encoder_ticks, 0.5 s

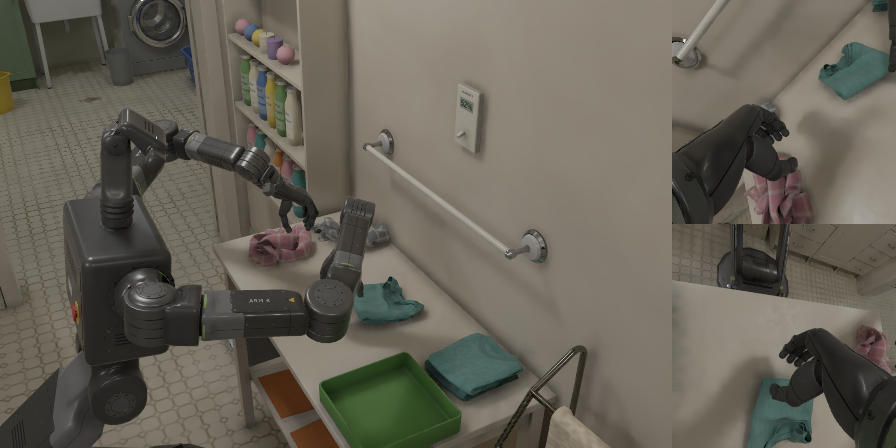R joints 91 20 -74 77 94 -100 -88, 532 -82 841, 31 -21 -93, -76 53 -38, 44, tips 15 18 124, 21 76 125, 4 76 125, -12 77 122, -28 79 109. L joints 110 55 -96 116 66 -68 57, 524 193 893, 0 0 -100, -98 18 0, 36, tips 15 -21 124, 21 -72 125, 4 -73 125, -13 -73 122, -27 -75 110. Torso joints 182. Base. Camera -72 -1310 1841, 37 78 -50, 90 -44 -2
3083,2275,1202,2923,3118,912,1049,44,15,18,124,21,76,125,4,76,125,-12,77,122,-28,79,109,3303,2673,953,3373,2801,1279,2699,36,15,-21,124,21,-72,125,4,-73,125,-13,-73,122,-27,-75,110,182,0,0,2048

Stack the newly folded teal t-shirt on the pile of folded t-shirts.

3082,2187,1156,2849,3058,924,854,42,15,20,124,21,75,125,4,76,125,-12,76,122,-28,78,109,3303,2673,953,3373,2801,1280,2699,36,15,-21,124,21,-72,125,4,-73,125,-13,-73,122,-27,-75,110,182,0,0,2048
